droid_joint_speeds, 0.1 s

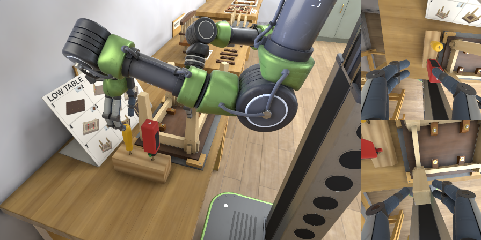R joints -36 -12 112 30 -77 126, 323 16 975, -1 -5 -100, -1 -100 5, 45, tips 0 -32 145, 12 31 147, -12 31 147. L joints 7 2 107 42 -109 96, 462 201 1032, 0 0 -100, -1 -100 0, 45, tips 0 32 145, 12 -31 147, -12 -31 147. Torso joints 816. Base. Camera 158 624 1413, 26 -75 -61, -95 -33 0

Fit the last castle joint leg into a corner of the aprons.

[0.00, 0.05, 0.25, -0.02, -0.26, 0.15, 0.64, 0.000, 0.000, 0.000, 0.000, 0.000, 0.000, 0.000, 0.000, 0.000, 0.00, 0.00, 0.00, 0.00, 0.00, 0.00, 0.64, 0.000, 0.000, 0.000, 0.000, 0.000, 0.000, 0.000, 0.000, 0.000, 0.000, 0.000, 0.000, 0.00]
